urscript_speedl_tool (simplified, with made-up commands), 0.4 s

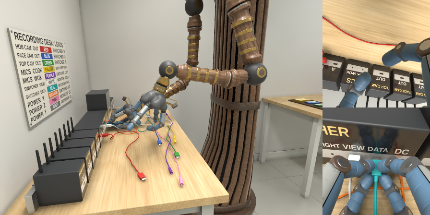R -326 395 1176, -90 41 -12, 15 57 81, 16, tips 0 -17 178, 16 0 177, -1 19 180, -19 1 180. L -92 305 834, -43 90 -7, 85 37 -37, 33, tips 0 26 163, 146 0 157, 0 -26 163, -146 0 157. Base. Camera 436, -1 25 97, 100 3 0

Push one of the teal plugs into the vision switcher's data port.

right: speedl(in_tool([-0.001, -0.003, -0.010, 0.00, 0.00, 0.00]), a=5)
right: rq_move(253)
right: set_thumb([0.000, 0.003, -0.001])
right: set_index([-0.006, -0.001, -0.002])
right: set_middle([0.001, -0.006, -0.003])
right: set_ring([0.006, 0.000, -0.004])
left: speedl(in_tool([0.000, 0.000, 0.000, 0.00, 0.00, 0.00]), a=5)
left: rq_move(211)
left: set_thumb([0.000, 0.000, 0.000])
left: set_index([0.000, 0.000, 0.000])
left: set_middle([0.000, 0.000, 0.000])
left: set_ring([0.000, 0.000, 0.000])
set_base([0.000, 0.000, 0.000])
